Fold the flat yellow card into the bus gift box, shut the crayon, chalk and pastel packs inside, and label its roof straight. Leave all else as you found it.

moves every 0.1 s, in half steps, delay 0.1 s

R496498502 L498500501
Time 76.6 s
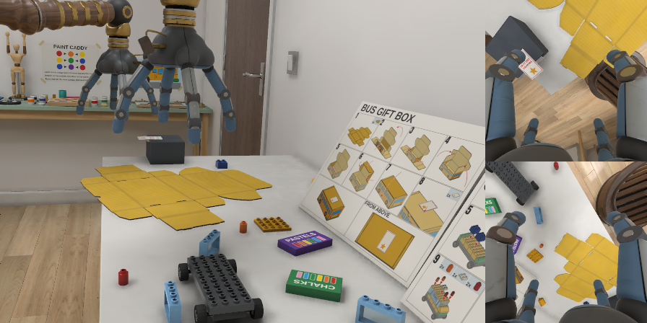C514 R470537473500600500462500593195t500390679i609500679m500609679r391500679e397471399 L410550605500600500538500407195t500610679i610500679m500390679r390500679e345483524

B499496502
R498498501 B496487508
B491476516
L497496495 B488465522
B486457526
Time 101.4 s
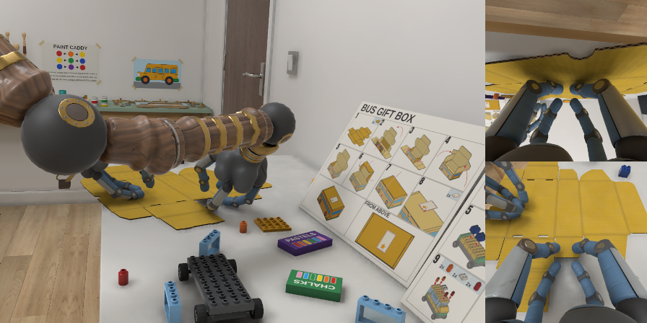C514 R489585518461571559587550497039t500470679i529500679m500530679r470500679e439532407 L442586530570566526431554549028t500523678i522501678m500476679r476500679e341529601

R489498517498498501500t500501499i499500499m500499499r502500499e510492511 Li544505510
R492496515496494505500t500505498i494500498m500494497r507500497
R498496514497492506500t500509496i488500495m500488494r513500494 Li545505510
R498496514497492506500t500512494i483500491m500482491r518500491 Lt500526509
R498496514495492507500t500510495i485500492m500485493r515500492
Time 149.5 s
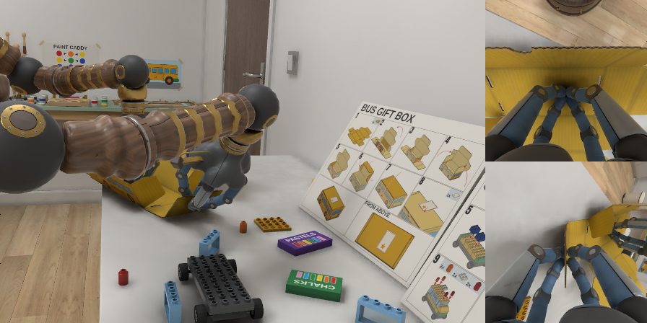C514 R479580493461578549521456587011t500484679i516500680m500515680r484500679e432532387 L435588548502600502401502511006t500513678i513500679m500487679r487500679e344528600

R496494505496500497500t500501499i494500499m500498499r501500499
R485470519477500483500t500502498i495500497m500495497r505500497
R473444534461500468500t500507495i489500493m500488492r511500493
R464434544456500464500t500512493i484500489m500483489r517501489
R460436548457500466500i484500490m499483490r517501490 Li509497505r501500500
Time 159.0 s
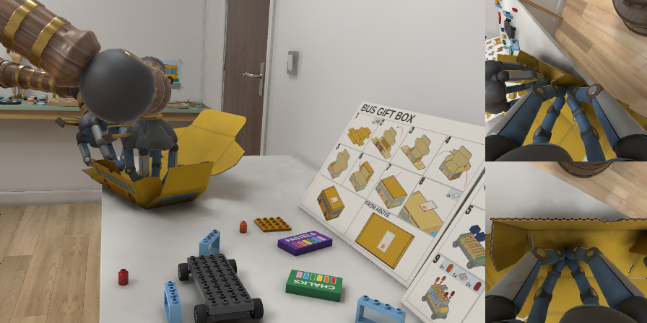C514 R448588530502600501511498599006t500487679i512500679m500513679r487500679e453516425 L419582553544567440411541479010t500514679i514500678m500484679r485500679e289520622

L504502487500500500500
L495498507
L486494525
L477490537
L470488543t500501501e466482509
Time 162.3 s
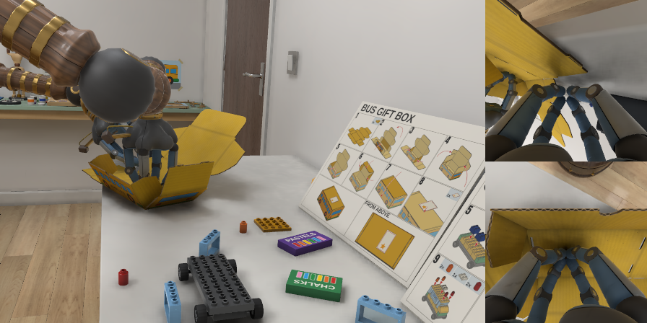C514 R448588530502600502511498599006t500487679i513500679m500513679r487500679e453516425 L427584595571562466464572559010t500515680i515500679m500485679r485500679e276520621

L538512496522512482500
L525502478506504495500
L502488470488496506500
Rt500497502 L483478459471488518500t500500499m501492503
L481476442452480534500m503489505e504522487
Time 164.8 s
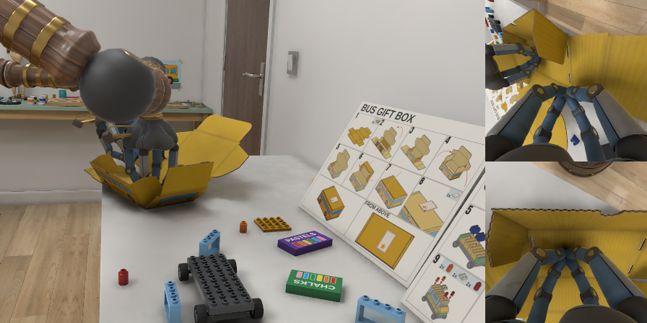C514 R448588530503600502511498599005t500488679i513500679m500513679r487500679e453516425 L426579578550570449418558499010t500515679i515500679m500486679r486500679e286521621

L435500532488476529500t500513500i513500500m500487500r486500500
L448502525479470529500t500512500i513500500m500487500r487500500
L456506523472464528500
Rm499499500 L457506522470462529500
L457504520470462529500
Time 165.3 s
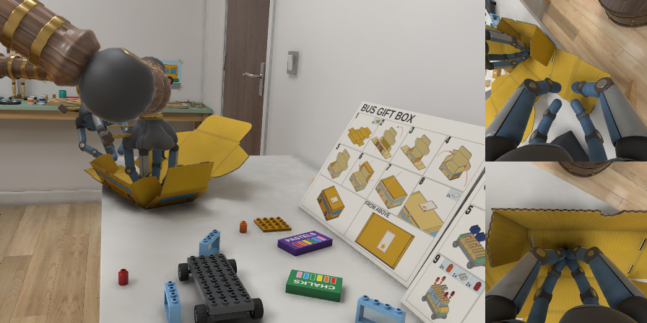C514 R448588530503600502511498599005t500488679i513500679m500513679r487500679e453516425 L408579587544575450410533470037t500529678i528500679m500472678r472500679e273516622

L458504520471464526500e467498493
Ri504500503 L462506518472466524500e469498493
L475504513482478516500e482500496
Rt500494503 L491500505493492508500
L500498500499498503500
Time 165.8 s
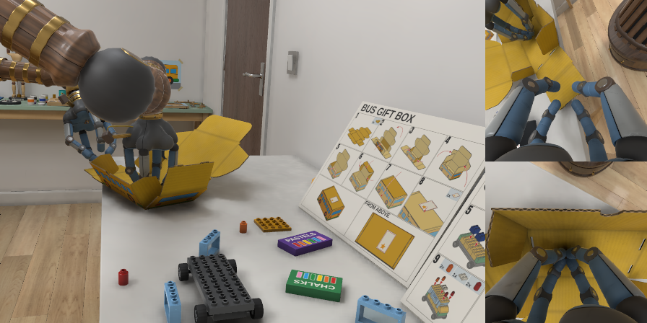C514 R448588530503600502511498599005t500487679i512500679m500513679r487500679e453516425 L397581592544572446421501438039t500529679i529500679m500470679r470500679e264517620

hold
Rm501500500
Rt500495503
L499502498
L489514492
L478528484500502500500
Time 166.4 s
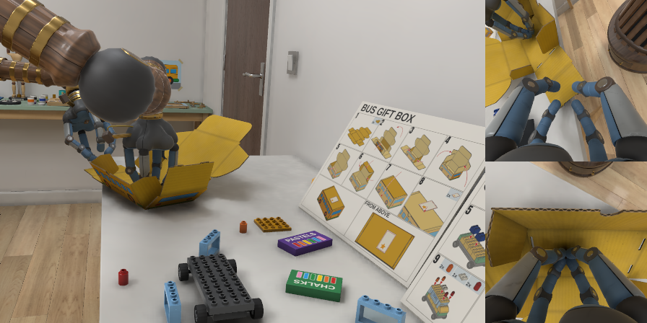C514 R448588530503600502511498599006t500487679i512500679m500513679r487500679e453516425 L397581592543572446422500438039t500529679i529500679m500470679r470500679e264516620

L482532487
L495528494
Ri505500502 L504516491
L510504486
L511498483
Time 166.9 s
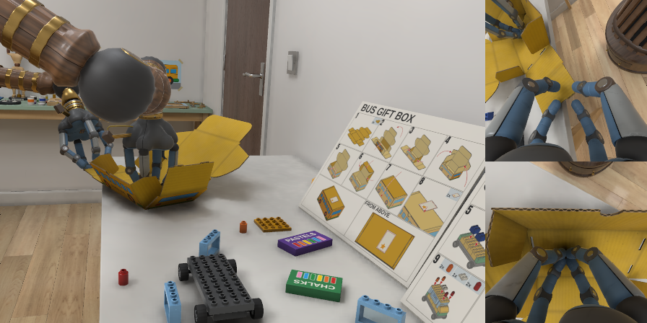C514 R448588530503600502511498599006t500487679i513500679m500513679r487500679e453516425 L395588590543572445421500438039t500529679i529500679m500470679r470500679e262520617

L510494486
Rt500494503m500500499 L506488490
L503482494
L502476495496500497500
Rm500499500 L503468494495500496500e496496502
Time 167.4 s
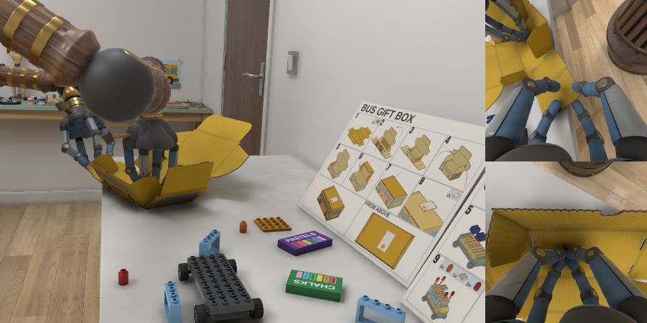C514 R448588530503600501511498599006t500488679i513500679m500513679r487500679e453516425 L397585587543571445421500438039t500529679i529500679m500470679r470500679e264520617

Rm500499500 L505462493495500494500r501500500e496494502
L508460489493498495500
L512460485490490494500
Ri505500503 L516462478489484492500t500498500i498500500m500502500
L517468476490482489500t500496500i495500500m500505500
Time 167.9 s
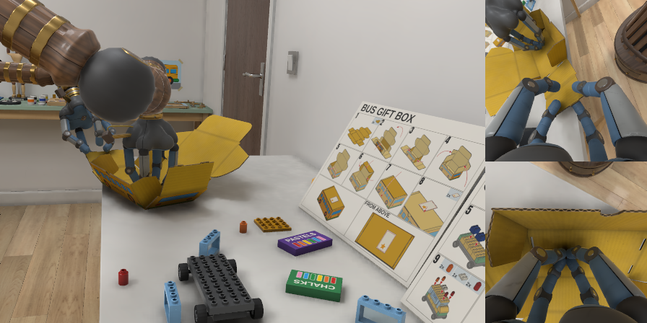C514 R448588530503600501511498599006t500488679i513500679m500513679r487500679e453516425 L399574584550565443425500434039t500529679i529500679m500470679r469500679e261520616

Rt500493503 L518478475490482489500t500496500
L521484471491484491500t500496500i495500500m500505500
L522490468494486492500t500496500i496500500m500505500e493522479
L522494468496492493500t500497498i493500497m500506497r509500497e502518487
Rt500494504 L520496469497498495500t500491494i485500491m500514491r518500491
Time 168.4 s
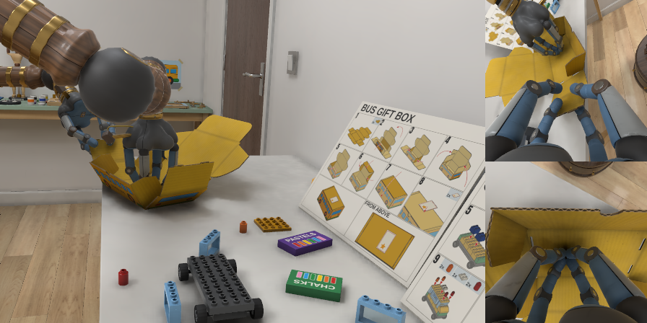C514 R448588531503600502511498599006t500487679i513499679m500513679r487500679e453516425 L405569577563556446435500424027t500523679i523500679m501477679r469500679e257526609

R498520496 L521498471t500487492i479500487m499520487r526501487
L516502478r523501488
L492502506t500492496i487500492m498514492r521501489
L468500537499502503500t500499499i495499497m498506497r512500494
L451508562502514504500t500505503i504499502m498497502r504500498
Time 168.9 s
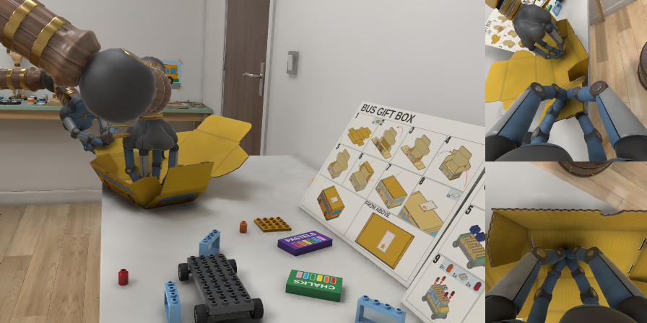C514 R448588530502600502511498599006t500488679i513500679m500513679r487500679e453516425 L406569575564555446435501424004t500513672i510502671m502489671r479500676e258529608

L446518573504526503500t500511505i512499506m498488506r496500501
L458526571513534486500e509520486
L474532563525538466500t500499499i499500499m498501499r504500497e520568447
L490538546531542457500t500486493i482500490m500518490r519500490e529566451
L501542533532542454500t500482490i475500484m500525484r525500485e536538479
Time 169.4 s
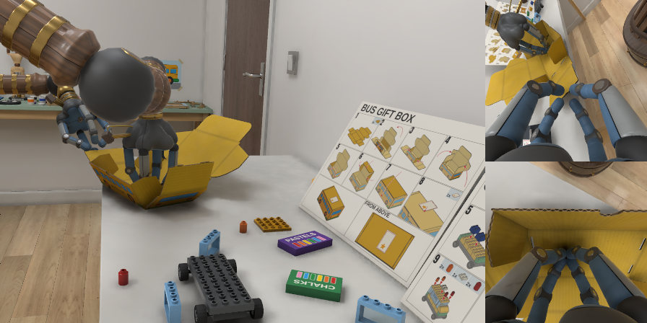C514 R448588530503600501511498599006t500488679i513500679m500513679r487500679e453516425 L395576593556554437418522447018t500520676i517501674m499482675r480500675e257533604

Rt500492504 L510544524532542454500t500505505i508499506m501492506r492500506e540522495
L513544516530540457500t500507506i509499508m501491508r490499508e542516498
L510530506521526471500t500505506r491499508
L505512502511510487500t500499502m500498503r499500503
Lt500499500
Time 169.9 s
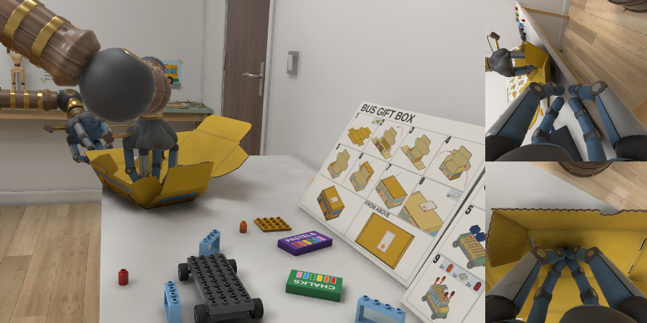C514 R448588530503600501511498599006t500488679i513500679m500513679r487500679e453516425 L398586598553550432422561484019t500520679i518500678m500481678r479500678e267540600

Lt500492496i487500494m500512494r511500494
Lt500499500i499500500m500501500r502500500
Lt500501501
R501500497500500500500
Rt500492503
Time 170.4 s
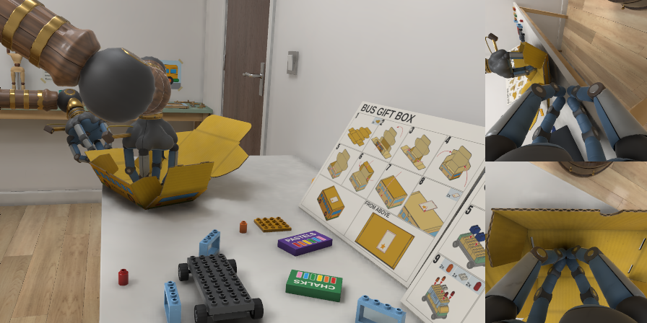C514 R448588530503600501511498599006t500487679i513500679m500513679r487500679e453516425 L398586598553551432422561484013t500517679i516500678m500484678r483500678e267540600

R499502498
Ri501500501
Rt500497501
R500510496502500499500t500498501i500501500
R501522493t500500501 L501498497500502500500
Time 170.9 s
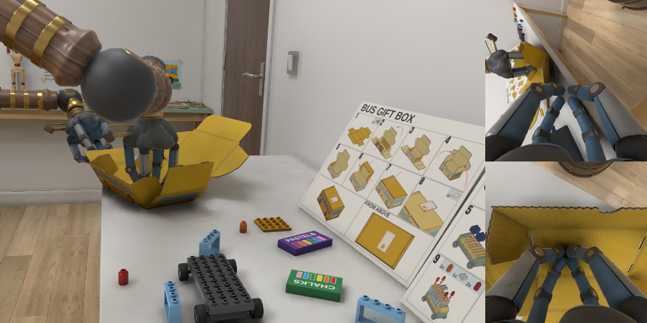C514 R448588531503600501511498599011t500483680i515499680m500513679r487500679e453516425 L398586598553551432422561484015t500518679i517500678m500483679r483500679e266540600

R501526493502500499500t500501500i500501499 L501498497
R502526495i500499500
Ri500499500 L502500499
Rt500498502
Ri501498501
hold
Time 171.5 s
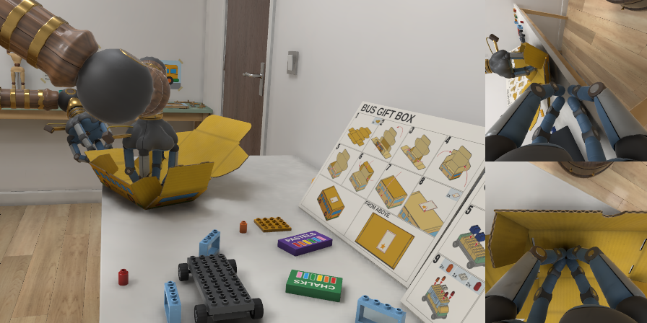C514 R448588529502600501511498599006t500487679i513501678m500513679r487500679e452516424 L398586598553551432422561485015t500518679i517500678m500483679r483500679e267540601

hold
L501498502
hold
Ri501497501
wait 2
L499480494495500496500
L502464486492500493500
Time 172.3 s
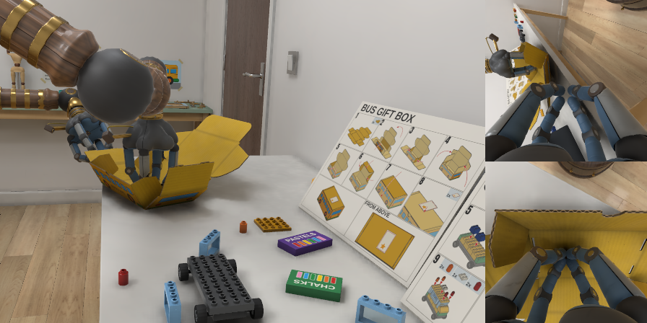C514 R448588529502600501511499599006t500487679i513501679m500513679r487500679e452516425 L398585598553551432422561485015t500518679i517500678m500483679r483500679e267540601

L518474470
Ri501496501 L537486454499500498500t500503500i504500500m500497500r497500500e514508497
L550464436496500497500t500508500i509500500m500490500r491500500e520508499
L556436426493500495500t500513500i514500500m500483500r486500500e524508499
L552440432495500494500t500516500i517500501m500477500r483500500
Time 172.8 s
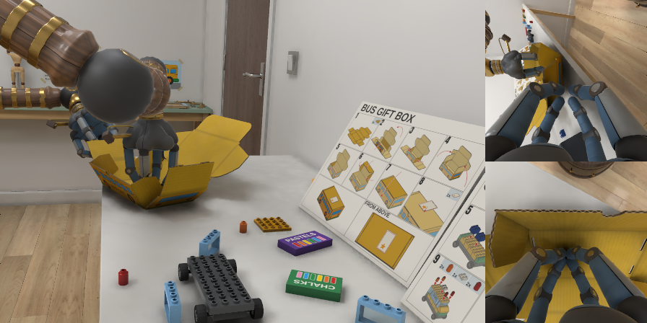C514 R448588529502600501511499599006t500487679i512500679m500513679r487500679e453516425 L405577588555545430425563482020t500521679i520500678m500481678r480500679e269542599

L545460443495500496500t500518500i519500501m500472499r481500501
Ri502497502 L541478445t500518500i519500500m500470498r481500500
L543490444t500514500i515500500m500473498r485500500e529510494
L540508447499498498500m500480499e528512492
L535524455t500503500m500489500e527516486
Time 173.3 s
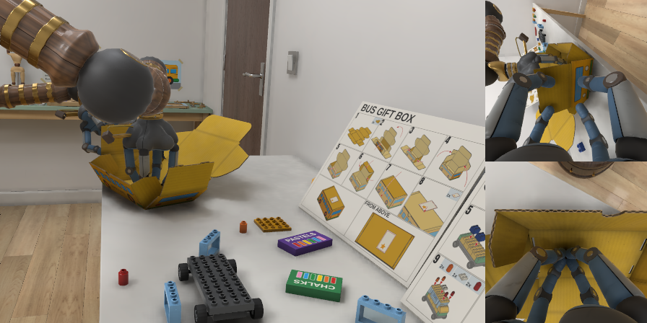C514 R448588529502600501511499599006t500487679i512500679m500513679r487500679e453516425 L418567571556541428426564480082t500547679i545500679m500445676r454500679e277544599

Ri503497501 L532512458m500496501e527512491
L530494462500500500500i501500500m500509503e526504498
Ri503498501 L518492475m500514503e516502501
Rt500498502 L503498494i502499501m500514502e503500501
L486504516e488500499
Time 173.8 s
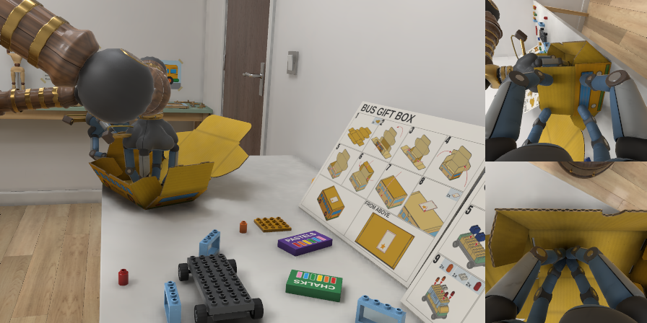C514 R448588529502600501511499599006t500487679i512500679m500513679r487500679e452516425 L426569561556541428427565479089t500550679i549501678m500441678r450500679e283546597

Ri503498502 L473510534i501499500m500506500e479498499
L470518538m500503500e478498498
L473522534t500503500i503500500m500498500r497500500e483498498
L468518537503500501500t500505500i505501500m500495500r495500500e479494502
Ri504498502 L460510541505500502500i506501500r496500500
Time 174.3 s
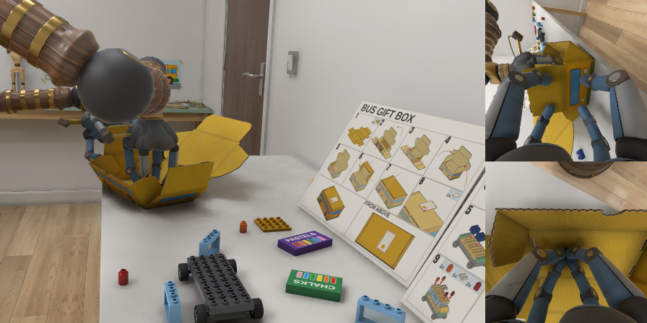C514 R448588529502600501511499599006t500488679i512500679m500513679r487500679e452516425 L419572569557540428427565479080t500550679i551499679m500451679r449500679e278546596

Rt500497502 L458506545506500503500i505501500
L458506545506500503500i503500500m500498500
L460506544506500503500i500499500
L462506540505502504500e477482517
L477502525504502503500
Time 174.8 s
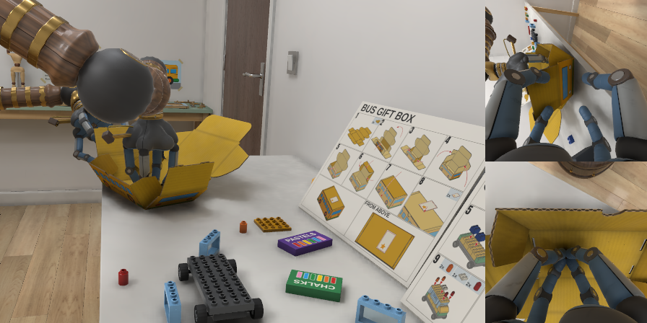C514 R448588529502600501511499599006t500488679i512500679m500513679r487500679e452516425 L408575581556545431426565482090t500555679i556500679m500445679r446500679e270543597

Rt500496501 L491500509i499500500
hold
hold
Rt500497502i505499502
Rt500498502
Rt500501500i498501499m500497498r503500498 L499496503499500498500t500503500i502500500m500497500r497500500
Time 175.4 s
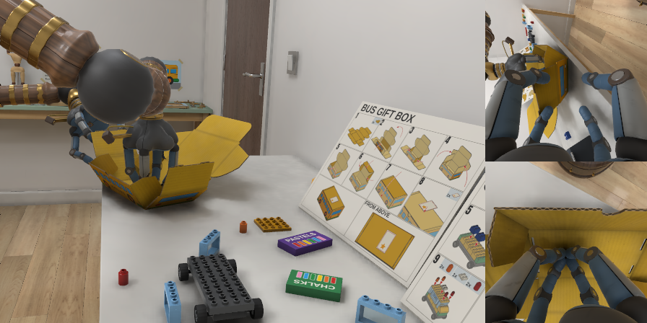C514 R448588530502600501511498599006t500486678i512499678m500513679r487500679e452517425 L404575585555547431425564484090t500555679i555500679m500445679r446500679e267542599

Rt500504498i493501497m500493496r507500496 L484474526489500492500t500508500i508500500m500492500r491500500
L474452545479500486500t500513500i513500500m500486500r486500500
Rt500504498i493500496m500493496r507500496 L487456532477500483500t500512500i513500500r487500500
R501522502t500504498i492500496m500492496r508500496 L513470500476500481500m500492500r492500500
Rt500505498m500491496 L543486462475500482500e541534470
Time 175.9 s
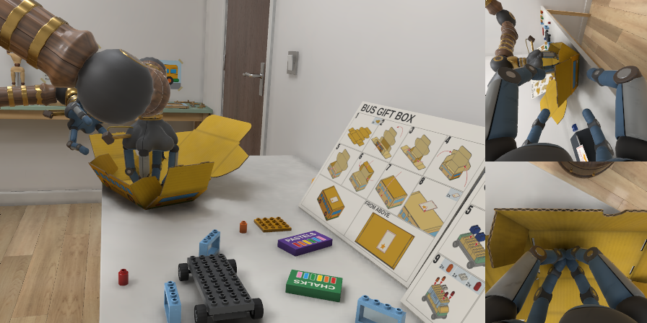C514 R448588529502600501511499599003t500488677i511499677m500511678r489500677e452517424 L402566592560530426432569474116t500568679i567500679m500433679r432500679e267543597

Ri491501495m500490495r509500495 L559498440476500483500e548536466
Rt500505497 L540502456486500490500e534526473
R500522500504502498500m500491495 L512500485
Rt500505498
Ri491501495
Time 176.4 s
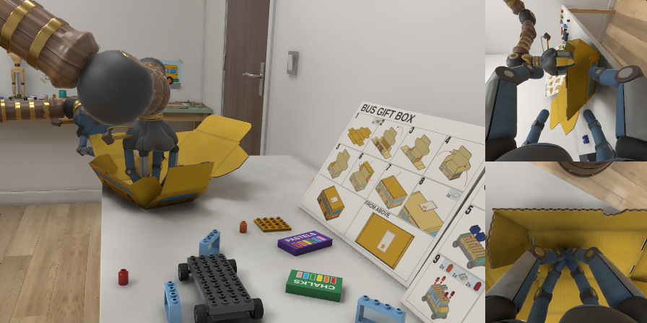C514 R448589529502600502511498599003t500488677i510499677m500510677r489499677e452517424 L411565583561513422439571464119t500570679i570500679m500431679r431500679e275550590

Rt500507497i489501494m500489494r511501494 Lt500501500m500499500r499500500
Lt500511501i511500501m500489501r489500501
Lt500533498i533500498m500466498r466500498
Lt500551489i554500489m500445489r448500490
Lt500552481i555500482m500444482r448500484
Lt500535483i539500483m500461483r461500483
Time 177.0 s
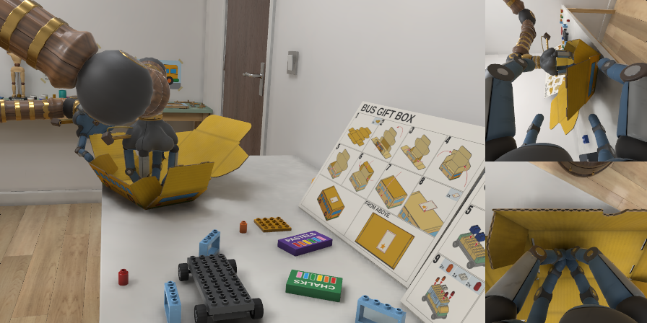C514 R448589529503600502511498599002t500488677i510499677m500510677r490500677e452517424 L410565583562514422439571464181t500601677i599500678m500400678r401500678e275550590

Li519500490r479500489
hold
Rt500506497i490500494m499490494r510500494
Lt500503497
Rt500505497m499491494r509500494 Lt500501498
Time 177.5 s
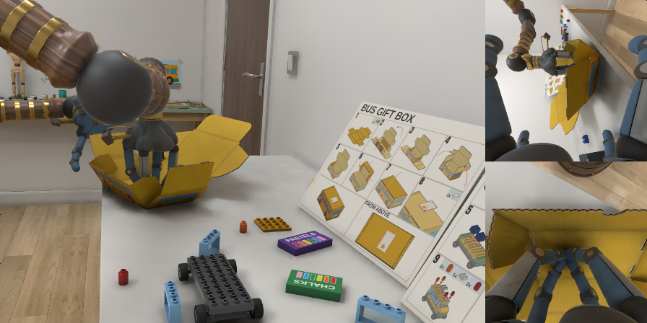C514 R448589529503600502511498599002t500488677i510499677m500510677r490500677e452517424 L410565583562514422439571464195t500636660i638500662m500362662r363500662e275550590

Ri491500495m499491495r509500495 L505500493t500500499
Rt500506498i490501495m500490495 L527502466495500496500
R500520500t500507497i488501494m500488494r512501494 L550504436491500491500
Rt500508497i487501493m500487493r513501493 L558504425489500492500e542526469
Ri488501493m500488493r512500493 L554504431490500494500e537518476
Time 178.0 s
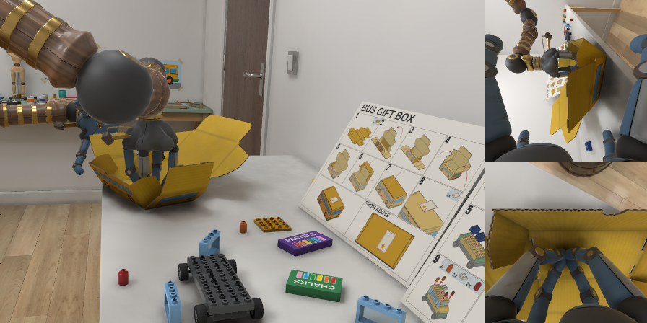C514 R448589529503600502511498599002t500488677i510499677m500510677r490500677e452517424 L416565576562509422442572462195t500637659i638500662m500362661r363500662e279554586

Rt500506497i489501494m500489494r511500494 L543502444495500496500
Ri490500495m500490495r509500495 L535500455
Rt500504497i492500495m500491495r508500495 L526500464504500503500
Rt500504498i492501496m500492496r507500496 L523500470508498507500
Ri493501496 L520500474511498508500e504490521
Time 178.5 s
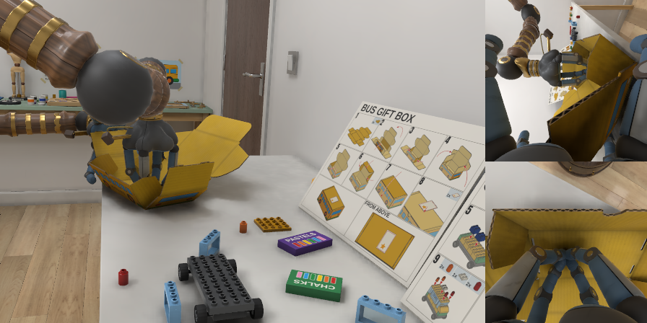C514 R448589529503600502511498599002t500488677i510499677m500510677r490499677e452517424 L428565561561505421443572460195t500637659i638500662m500362661r363500662e287557582

Rt500506498i491501495m500491495r509501495 L517500477511500508500t500497503i497500502m500504502r503500502
Ri490501494m500490494r510501494 L509500486507500505500t500492508i490500505m500510505r501500500
Lt500488510i487500508m500513508
Ri490501495r509501495 Lt500497503i488500507m500513508r499500500
Ri491500495m500491495 L502498499t500504496i490500507m500510507
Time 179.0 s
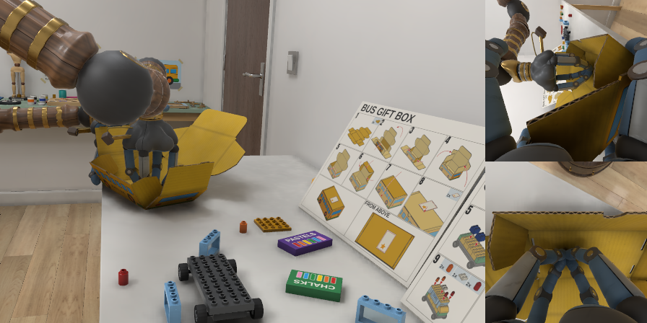C514 R449589529503600502511498599002t500488677i510500677m500511677r490500677e452517424 L431566556561514422439571465195t500631665i630500666m500370666r365500663e287555586

Rt500505498 Li488500508m500512508
Ri492500496r508500496 Li488500508m500512508
Rt500504498m500492496 Li487500506m500513506r500500499
Li487500504m500513504
Li488500502m500512502
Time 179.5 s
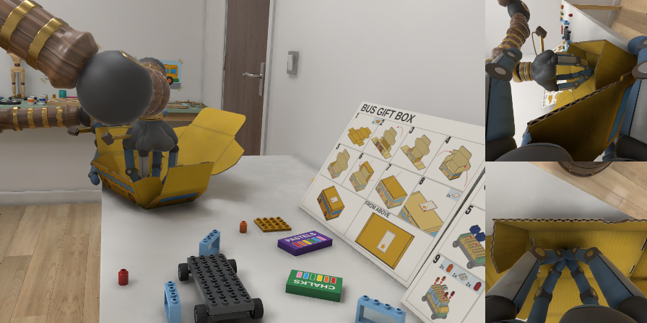C514 R449589529503600502511498599002t500489677i510500677m500511677r490500677e452517424 L432566556561514422439571465195t500635661i613500677m500387677r363500662e288555585

Rr507500496 Li489500500m500511500
Li488500500m500512500r498500499
L499500498i489500500m500511500
Rr508500496 Li488500500m500512500
Li488500500m500512500
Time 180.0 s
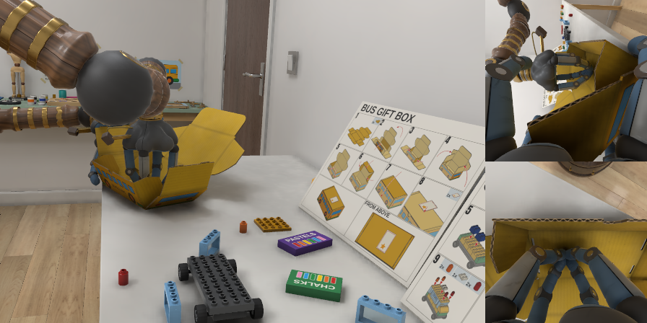C514 R449589529503600502511498599002t500488677i510499677m500510677r490499677e452517424 L431566556561514422439571465195t500635661i594500679m500406679r363500662e288555585

Li488500500m500511500
Lt500496503i497500500m500503500r501500500
Lt500487508i489500500m500511500r513500507
Lt500494505i498500500m500502500r502500501
Lt500495505i495500500m500505500
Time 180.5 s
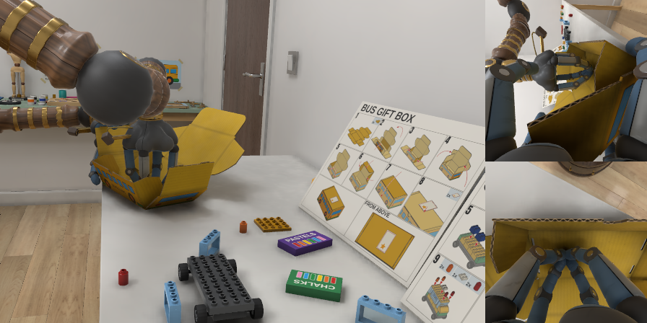C514 R449589529503600502511498599002t500488677i510499677m500510677r490499677e452517424 L431566556561514422439571465191t500630664i580500679m500419679r365500663e288555585

Lt500490507i491500500m500509500r507500504
Lt500480510i477500498m500523498r522500511
Lt500472511i466500494m500534494r534500514
Li473500495m500527495
Lt500465509i470500491m500530491r541502513
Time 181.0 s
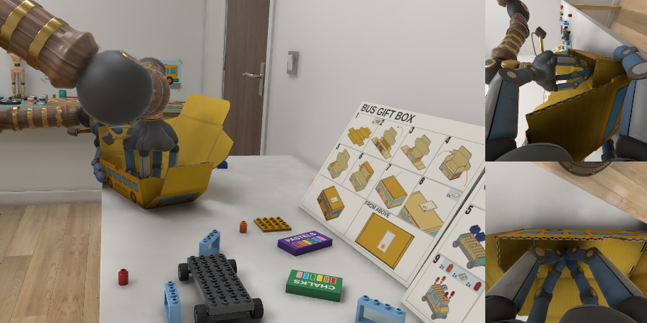C514 R449589530503600502511497599002t500488677i510500677m500510677r490499677e452517424 L431566557561514422439571465152t500615674i557500677m500443677r381499671e287555586

L498496496t500463505i475500493m500525493r540502511
L494496497501500497500t500465503i479500494m500521494r541504508
L492494497503500494500i491500499m500508500r538513507
L489494501505500493500t500477502i506500505m499495505r529517507
L486496503505502493500t500485502i517500508m498484508r519517506
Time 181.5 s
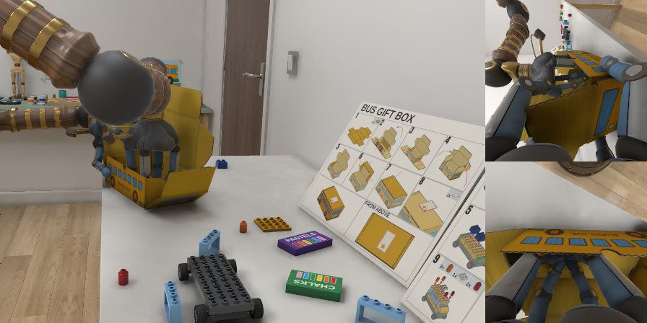C514 R449588530502600502512498599002t500488677i510500677m500510677r490499677e452517424 L430566557562514423440572465102t500596678i523499668m501475669r395490677e286556584

L482496505508502494500t500490502i520500508m498480507r514515505
L481496507510502493500t500493501i515500505r513513505
Ri493500496r507501496 L484496508t500494501i507501501m501494500r514510505
Rm500493496 L487498505509502495500t500496501i504501500m501497500r514507506
L490498503t500495501m501500499
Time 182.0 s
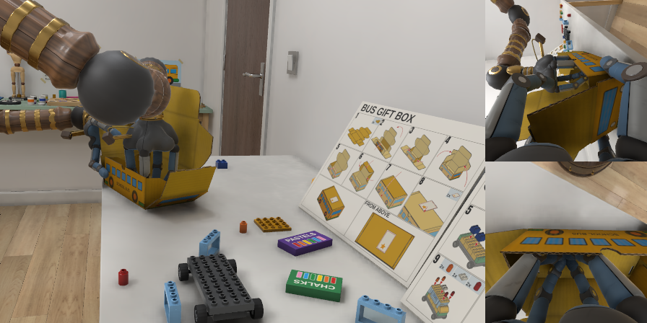C514 R449589530502600502511498599002t500488677i510500677m500511677r490499677e452517424 L427566557563512423444576466122t500596678i543499678m499455678r387495675e283557581

Lt499491502i496501499m501505499r522505508
Ri492500496m500492496r508500496 Lt499487502i488500496m500512496r531505509
Rm500491495 L496500500t499486502i487500496m500513496r532505509
Rt500505498r509500495 Lt499487501i492500497m500508497r530506508
Lt499490501i499500500m500501500r528507508
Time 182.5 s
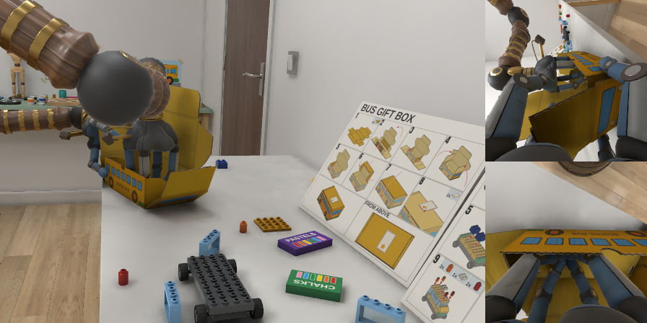C514 R449589530503600502511497599002t500489677i510500677m500511677r490500677e452517424 L426566557563512423445577467110t500594679i536500674m500464674r387495675e282557580

Lt499492502i504500502m500496502r524507508
Rt500504498r508500495 Lt499495501i508500503m500492503r520507507
Lt499496501i510500503m500490503r516507506
Rr508500496 Lt499498500i509500502m500491502r514506505
R499518498 Lt499494501i502500500m500498500r519506507
